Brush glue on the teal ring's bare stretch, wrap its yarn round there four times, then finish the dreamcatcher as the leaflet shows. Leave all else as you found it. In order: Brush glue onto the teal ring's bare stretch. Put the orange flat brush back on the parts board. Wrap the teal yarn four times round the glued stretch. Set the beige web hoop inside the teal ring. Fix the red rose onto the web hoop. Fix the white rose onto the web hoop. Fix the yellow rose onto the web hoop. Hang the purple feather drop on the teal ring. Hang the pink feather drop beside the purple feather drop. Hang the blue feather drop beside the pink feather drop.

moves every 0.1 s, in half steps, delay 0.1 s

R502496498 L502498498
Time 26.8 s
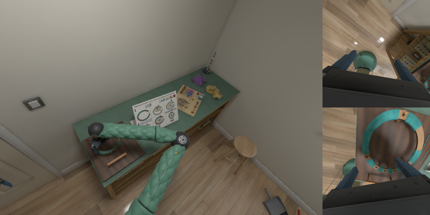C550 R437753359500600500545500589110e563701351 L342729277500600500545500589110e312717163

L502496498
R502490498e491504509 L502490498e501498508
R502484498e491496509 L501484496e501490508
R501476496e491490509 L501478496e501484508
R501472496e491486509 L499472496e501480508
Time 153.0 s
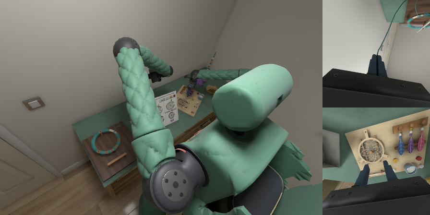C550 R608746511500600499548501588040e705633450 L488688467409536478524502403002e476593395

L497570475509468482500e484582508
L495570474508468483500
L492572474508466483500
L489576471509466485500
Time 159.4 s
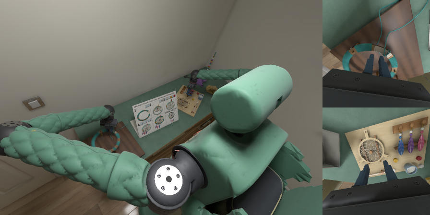C550 R608746511500600499548501588040e705633450 L442761392499600490600500492015e392635305

L499498489511500499500e496506479
hold
hold
hold
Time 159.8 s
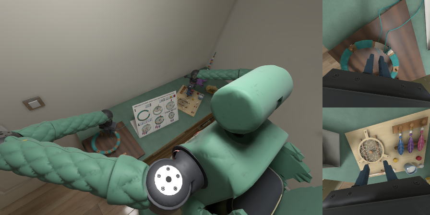C550 R608746511500600499548501588040e705633451 L442761390500600500600500491015e391635298

L501498496500488500500
L503500492500478500500
L505502491500470500500
L505504491500466500500
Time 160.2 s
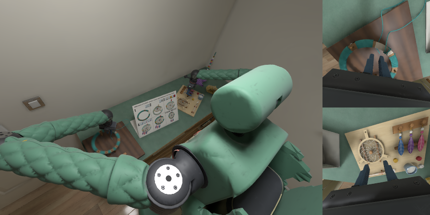C550 R608746511500600499548501588040e705633451 L442761390500600500600500500015e391636297

L505506491500464500500
L505504491500464500500e502512504
L505504491500464500500
L505504491500462500500
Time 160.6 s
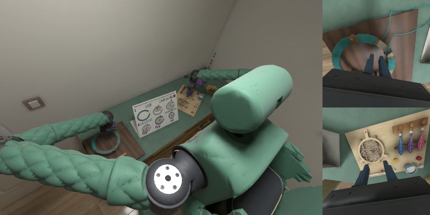C550 R608746511500600499548501588040e705633451 L443762388500600500596500526015e391639295

L506504489500464500500
L505504491502464501500
L505512491501466498500e504518505
L505526491501470498500
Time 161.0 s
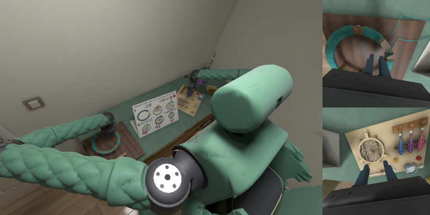C550 R608746511500600499548501588040e705633451 L444764387500600500585500552015e391642293

L502544494500482500500
L500558497
L501552498
L501538498e509522522
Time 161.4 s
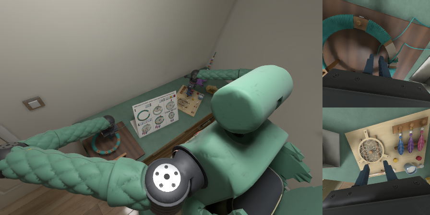C550 R608746511500600499548501588040e705633451 L445773386500600500577500564015e392648294

L500524497e507512520
L498514496
L501506496
hold
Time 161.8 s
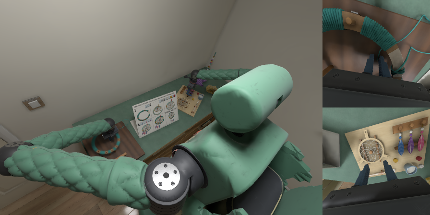C550 R608746511500600499548501588040e705633451 L445780386500600500577500564015e393651296

L501500498500500500497
hold
L500500497500500500497
hold
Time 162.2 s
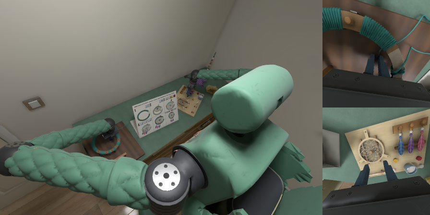C550 R608746511500600499548501588040e704633451 L445780386500600500577500564012e393652296

L501500496500500500497
hold
L501500496500500500497
hold
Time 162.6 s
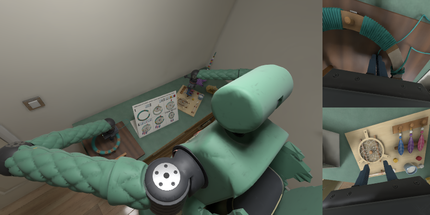C550 R608746511500600499548501588040e704633451 L445780386500600500577500564004e393652296

hold
hold
hold
hold
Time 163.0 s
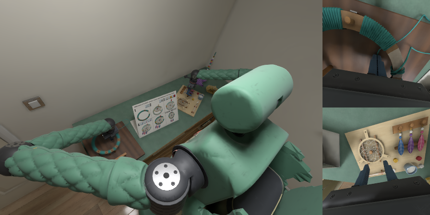C550 R608746511500600499548501588040e705633451 L445780386500600500577500564001e393652296

L501466496
L500428497
L498402499e487448487
L500396500500502500500e489444494
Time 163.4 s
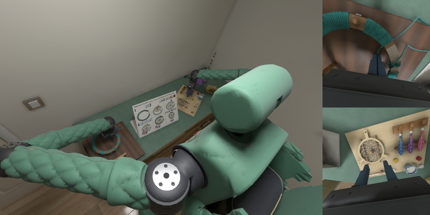C550 R608746511500600499548501588040e705633451 L445773386500600500577500564001e392648294

L499404517493510502500e498450526
L498416536485520506500e507456563
L499440550478526509500e515464592
L497454556477528510500e524472607
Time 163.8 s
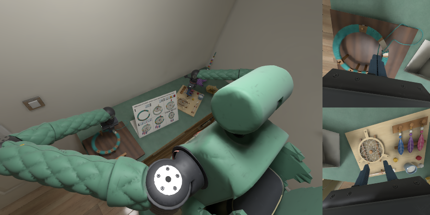C550 R608745511500600499548501588040e705633450 L445752390497600495581505558001e391636297

L499462554477528510500e528474605
L500462553478528509500e532476603
L499462547478528509500
L501462544477528510500
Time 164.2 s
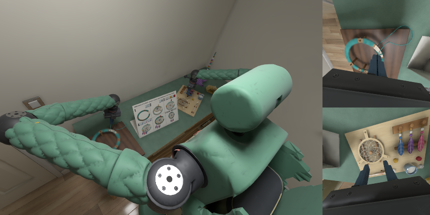C550 R608746511500600499548501588040e704633451 L444744403488597480591519537001e396629317

L504460544479530511500
L508464542479528511500
L508464542477528510500
L508460542478528509500e551480587
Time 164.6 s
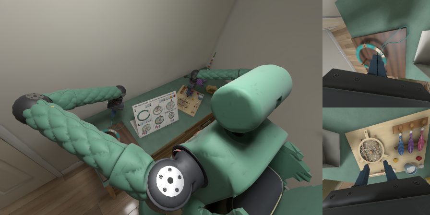C550 R608746511500600499548501588040e705633450 L445736413475591468594530513001e403624334

L511460539478528509500
L512460537479530511500
L512462534479530511500
L510460536480528510500
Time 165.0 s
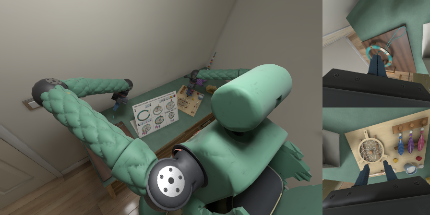C550 R608746511500600499548501588040e705633450 L448728423461583460592537486001e413618350

L514458538478528509500
L512460537477528510500
L513462535479530511500e563480566
L515460537479530511500
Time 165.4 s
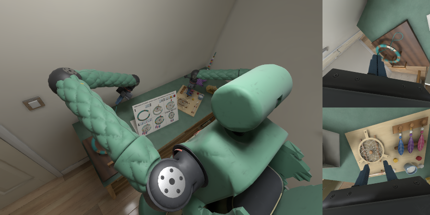C550 R608746511500600499548501588040e705633450 L450720431447573457584538461001e423613362

L515458537480528510500
L516462535478528509500
L516460535477528510500
L516460535479528511500
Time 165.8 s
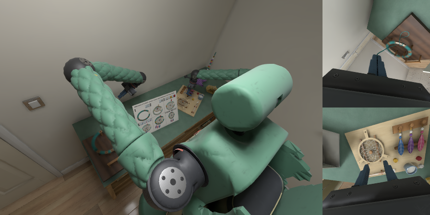C550 R608746511500600499548501588040e705633450 L454712440432561459570535437001e434607372

L516460535480528510500
L516460535480528510500e563484543
L516458538478530509500e567480544
L518460539478530509500
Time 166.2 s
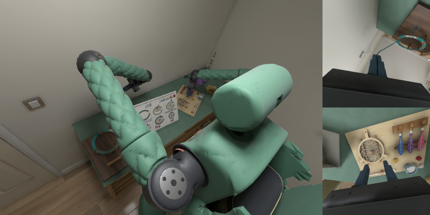C550 R608746511500600499548501588040e705633450 L457704449420549466552528419001e445601380

L518458539479530511500
L518462536477528510500
L518460536478528509500
L516460538480528510500
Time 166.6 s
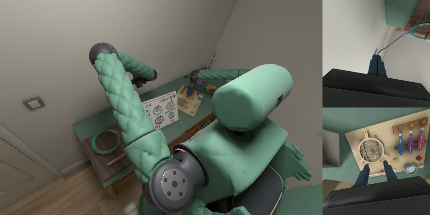C550 R608746511500600499548501588040e705633450 L461695458410538477531516406001e456595386

L518460539480530510500
L521462539478530509500
L519462537478528509500e556484523
L519460540480528510500
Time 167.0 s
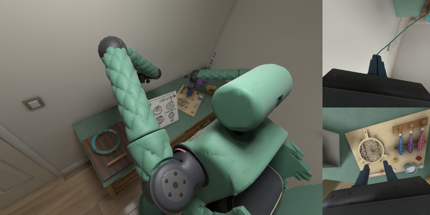C550 R608746511500600499548501588040e705633450 L465687467405529492509501400001e464588389

L519460540480530510500
L519462537480528510500e527498511
L517466531482522507500e508516509
L512472527488516506500e507518508
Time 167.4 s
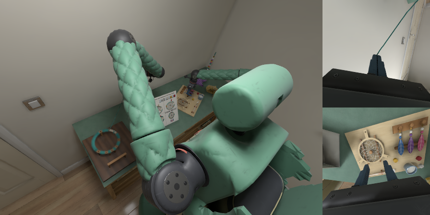C550 R608746511500600499548501588040e705633450 L470679477403522508488485402001e472582390

L507476520495508504500e516516512
L508476516e522512514
L505482509500502500500
hold
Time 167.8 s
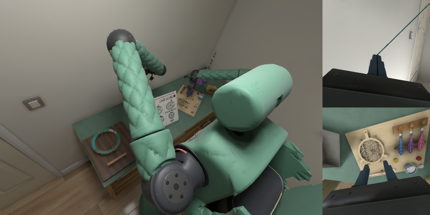C550 R608746511500600499548501588040e705633451 L472675482403521514482479404001e473581390

hold
hold
hold
hold
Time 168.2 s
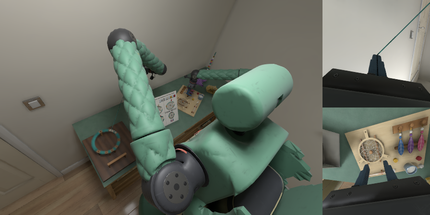C550 R608746511500600499548501588040e705633450 L472674483403521514481478404001e473581390

L500516490506490495500
L501540483510478490500
L501556478510470487500
L501562476511466486500
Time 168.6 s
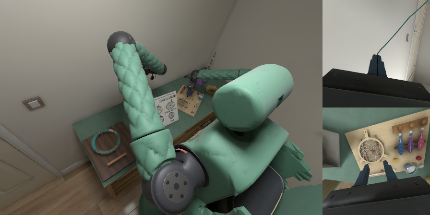C550 R608746511500600499548501588040e705633450 L473678481403524508488482402001e472586392

L502564474513466487500e504588521
L504564472513466487500e507582518
L508564473512466484500e505586516
L505562474512466484500e500588513
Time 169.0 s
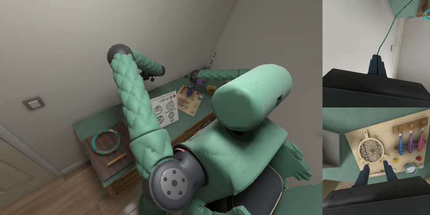C550 R608746511500600499548501588040e705633450 L473693477407534486512491401001e469601394

L505564474514466485500e501588511
L504564475514466485500e502582507
L504566475512466484500e502580504
L504564472512468484500
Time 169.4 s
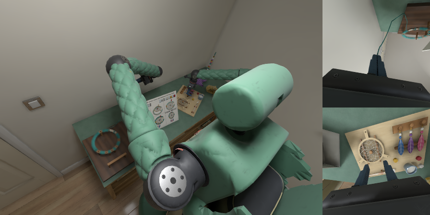C550 R608746511500600499548501588040e705633450 L475707472418546467536498407001e466615394

L502562471514466485500
L500564467514468485500
L497564465517468485500
L494564462517468485500e479560484
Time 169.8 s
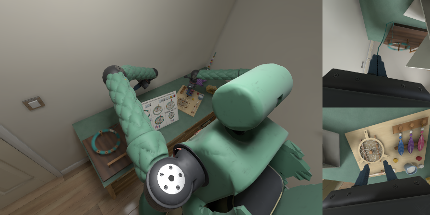C550 R608746511500600499548501588040e705633450 L475722467434558453558501419001e460628391

L489562459517468485500e473554479
L487560455517468485500e465556473
L483560449518470486500e455552463
L479558449521470486500e451548459
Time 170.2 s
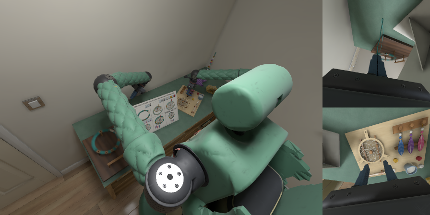C550 R608746511500600499548501588040e705633450 L473736458453571447576503436001e449638384

L474562442521470486500e443546449
L471560440521470486500
L471558440524472486500
L472558441525474487500
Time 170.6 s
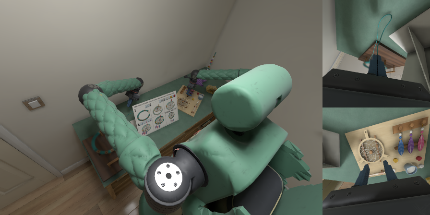C550 R608746511500600499548501588040e705633450 L468750447472583451589503455001e434645371

L477554445527476488500
L480554447530478488500e448536427
L482550451531480489500e450528424
L483548454533482490500e454532422
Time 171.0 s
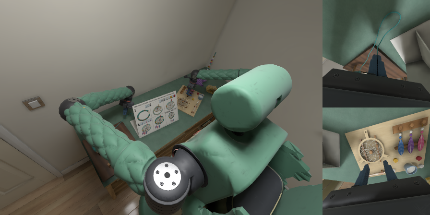C550 R608746511500600499548501588040e705633450 L463763435488593466596502472001e418652352

L485548458535484491500e460534421
L486546459535486491500
L490536464530488493500
L492526471524490495519
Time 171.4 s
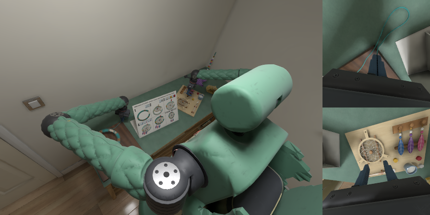C550 R608746511500600499548501588040e705633450 L459774426498599489599501485001e408658333

L497512485
L499504494504500498500
hold
hold
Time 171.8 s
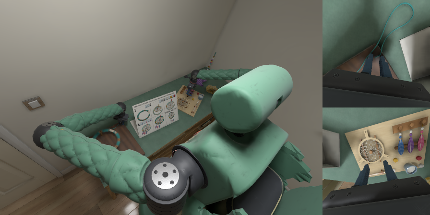C550 R608746511500600499548501588040e705633450 L458778423500600500599500489020e405661325

hold
hold
L493484492500506500500
L489472489500512500500
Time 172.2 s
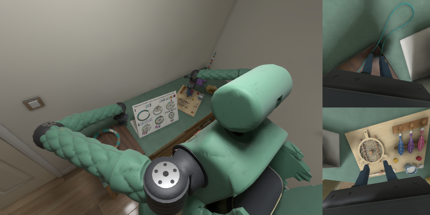C550 R608746511500600499548501588040e705633450 L458778423500600500599500489020e405661325

L482478484502522501500
L476492479500532500500e494486495
L473500476500534500500e495488496
L473498479500534500500e495490496
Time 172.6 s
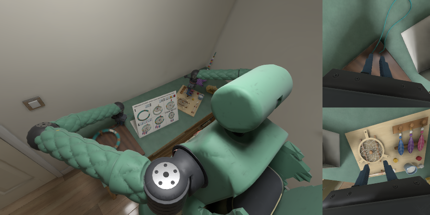C550 R608746511500600499548501588040e705633450 L454774420500600500596500473020e402657322

L473500479500534500500
L476504479500530500500
L485512486500518500500
L493520492500508500500
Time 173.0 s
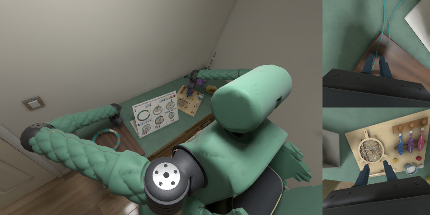C550 R608746511500600499548501588040e705633450 L449775416500600500587500450020e400654318

L498522496
L500516497
hold
L500500497
